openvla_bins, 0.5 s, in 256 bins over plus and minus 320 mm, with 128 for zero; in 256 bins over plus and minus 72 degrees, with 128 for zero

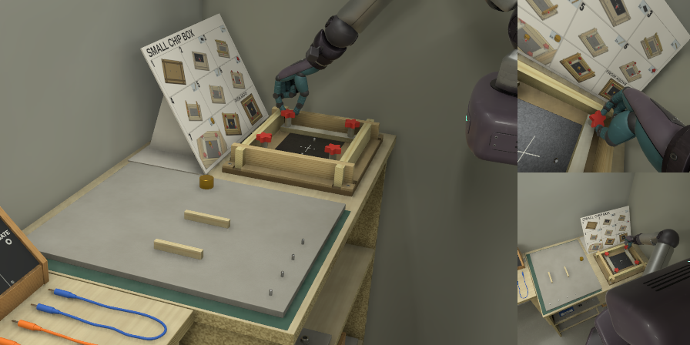R 77 -157 1715, -3 91 41, -89 -21 40, 9, tips 13 30 123, 17 64 124, 7 44 66, -10 40 59, -21 40 53. Base. Camera 630, 4 -91 -41

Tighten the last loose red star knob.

128 128 128 127 155 140 0 129 128 128 128 127 128 128 128 127 128 128 127 128 128 127 128 128 128
